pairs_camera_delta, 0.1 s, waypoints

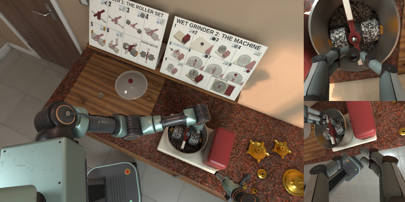R 309 335 855, -5 -6 100, 78 62 8, 25, tips 0 -22 145, 12 20 147, -12 21 147. L 218 148 1073, 0 38 93, -79 -57 23, 21, tips 0 19 145, 12 -19 147, -12 -20 147. Base. Camera 1300, 0 -38 -92

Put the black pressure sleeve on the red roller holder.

R: position x=+0 y=-1 z=+0 rotation rx=-0.1 ry=-0.8 rz=+0.4 grip=+1 thumb thumb_x=+0 thumb_y=+1 thumb_z=+0 index index_x=+0 index_y=+0 index_z=+0 middle middle_x=+0 middle_y=-1 middle_z=-1 | L: position x=-6 y=+8 z=+2 rotation rx=+0.5 ry=-0.1 rz=-0.1 grip=-14 thumb thumb_x=+0 thumb_y=-13 thumb_z=-5 index index_x=+0 index_y=+12 index_z=-4 middle middle_x=+0 middle_y=+11 middle_z=-4 | base forward=+0 left=+0 turn_left=+0.0
